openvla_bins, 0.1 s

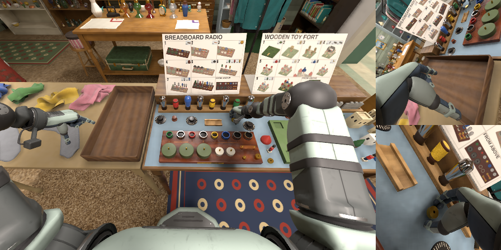R 259 -31 798, 0 60 80, -24 -78 58, 37, tips 12 14 104, 20 65 105, 5 64 105, -8 34 55. L -380 23 507, 0 59 81, -52 69 -50, 61, tips 12 11 103, 13 -89 104, 5 -36 62, -9 -34 55. Base. Camera 1397, 0 -59 -80

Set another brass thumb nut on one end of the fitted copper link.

128 128 128 128 128 129 91 128 131 128 128 125 128 128 125 128 128 128 128 128 128 128 128 128 128 194 128 128 128 128 128 128 128 128 128 128 128 128 128 128 128
